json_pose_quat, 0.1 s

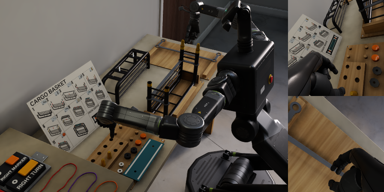R 575 -427 102, -9 77 -63, 7 -62 -78, 19, tips 15 30 124, 24 64 126, 6 64 125, -10 41 66, -21 39 59. L 399 569 164, 0 -1 -100, -72 70 0, 21, tips 15 -22 125, 15 -72 125, 6 -44 74, -10 -40 66, -22 -39 60. Base. Camera -332 1403 1180, 45 -66 -60, -83 -56 0
{"right": {"position": [0.575, -0.427, 0.102], "rotation": [0.430, -0.901, -0.052, 0.025], "gripper": 0.019, "thumb": [0.015, 0.030, 0.124], "index": [0.024, 0.064, 0.126], "middle": [0.006, 0.064, 0.125], "ring": [-0.010, 0.041, 0.066], "little": [-0.021, 0.039, 0.059]}, "left": {"position": [0.399, 0.569, 0.164], "rotation": [0.003, 0.389, -0.921, 0.004], "gripper": 0.021, "thumb": [0.015, -0.022, 0.125], "index": [0.015, -0.072, 0.125], "middle": [0.006, -0.044, 0.074], "ring": [-0.010, -0.040, 0.066], "little": [-0.022, -0.039, 0.060]}, "base": [0.000, 0.000, 0.000]}

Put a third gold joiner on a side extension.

{"right": {"rotation": [0.431, -0.901, -0.052, 0.025], "little": [-0.022, 0.040, 0.059]}, "left": {"position": [0.399, 0.592, 0.122], "rotation": [0.000, 0.393, -0.919, -0.001], "middle": [0.007, -0.043, 0.073], "little": [-0.021, -0.039, 0.060]}}
